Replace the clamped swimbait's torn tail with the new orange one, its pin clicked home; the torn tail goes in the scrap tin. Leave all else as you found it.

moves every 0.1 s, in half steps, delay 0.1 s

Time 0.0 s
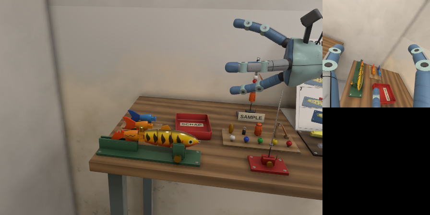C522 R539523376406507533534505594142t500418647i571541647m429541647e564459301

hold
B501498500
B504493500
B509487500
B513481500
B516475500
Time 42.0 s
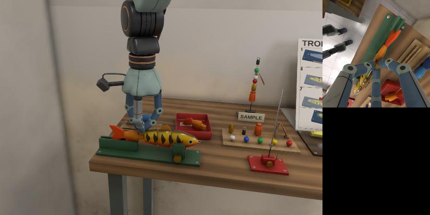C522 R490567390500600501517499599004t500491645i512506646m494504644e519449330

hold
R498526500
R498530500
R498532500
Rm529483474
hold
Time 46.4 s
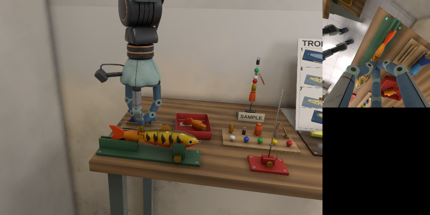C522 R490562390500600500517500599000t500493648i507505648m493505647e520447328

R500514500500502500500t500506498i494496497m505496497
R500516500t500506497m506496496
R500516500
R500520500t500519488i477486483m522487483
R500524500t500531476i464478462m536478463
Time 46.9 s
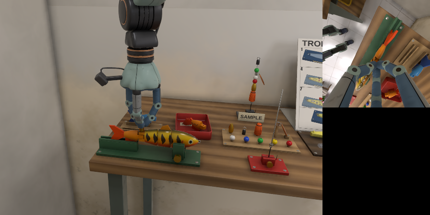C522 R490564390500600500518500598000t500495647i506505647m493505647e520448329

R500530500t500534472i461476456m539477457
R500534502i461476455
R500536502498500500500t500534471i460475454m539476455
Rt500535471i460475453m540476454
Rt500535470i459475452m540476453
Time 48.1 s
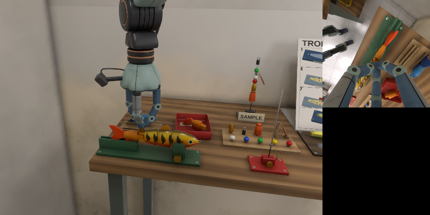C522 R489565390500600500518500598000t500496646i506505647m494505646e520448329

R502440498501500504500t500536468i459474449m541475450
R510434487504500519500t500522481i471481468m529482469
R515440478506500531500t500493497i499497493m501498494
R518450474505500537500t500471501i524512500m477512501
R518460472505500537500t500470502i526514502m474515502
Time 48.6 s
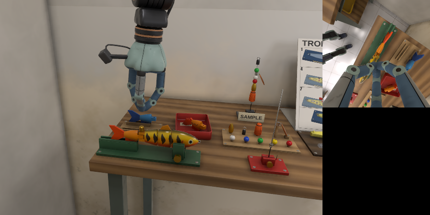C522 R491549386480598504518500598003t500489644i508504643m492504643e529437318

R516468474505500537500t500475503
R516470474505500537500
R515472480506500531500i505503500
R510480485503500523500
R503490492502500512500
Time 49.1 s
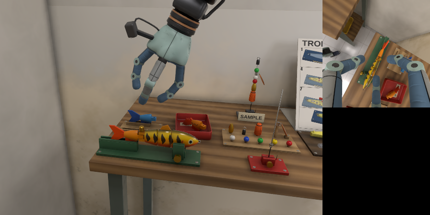C522 R495541380452587509518500598056t500464647i531518647m469518647e538431309

R500498498
hold
hold
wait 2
R500502498
hold
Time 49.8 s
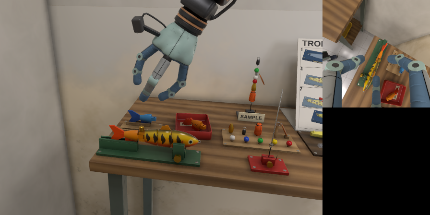C522 R495540380451587509518500598057t500464647i531518647m468518647e538430309

hold
hold
hold
hold
hold
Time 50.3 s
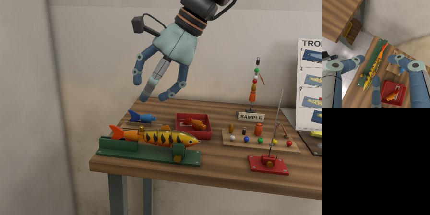C522 R495540380451587509518500598057t500464647i531518647m468518647e538430309

hold
hold
hold
hold
hold
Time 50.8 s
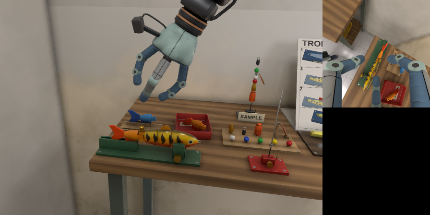C522 R495540380451587509518500598057t500464647i531518647m468518647e538430309

done
